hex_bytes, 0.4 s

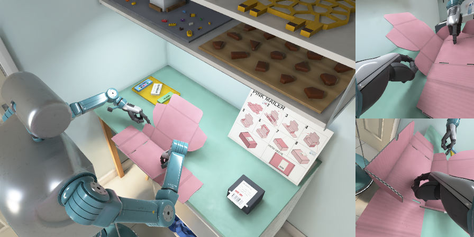R -64 1136 741, 11 97 -20, -50 23 84, 0, tips 32 78 94, 29 111 121, 5 41 64. L -247 1134 1033, 21 89 -40, -98 21 -5, 0, tips 32 -78 94, 29 -110 121, 5 -40 64. Base. Camera 1962, -2 73 69, 100 3 0

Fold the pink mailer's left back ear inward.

800800800800800800FFF8008008008027EC7FF8008008009E79BC7F680A785887FFF800800800800800800800800800800800800
